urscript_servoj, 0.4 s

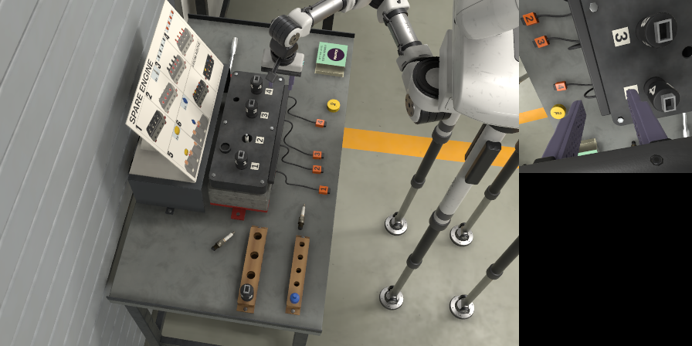R joints 70 99 -74 119 105 -99 -38, 644 -65 250, 2 -1 -100, 100 0 2, 46. Torso joints 639. Base. Camera 531 1017 1681, 8 -48 -87, -99 -16 0
servoj([1.2184, 1.7300, -1.2912, 2.0791, 1.8259, -1.7236, -0.6648])
rq_move(149)
set_torso([0.639])
set_base([0.000, 0.000, 0.0000])

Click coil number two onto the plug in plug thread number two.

servoj([0.9883, 1.7537, -1.3475, 2.1095, 1.8264, -1.6608, -0.4150])
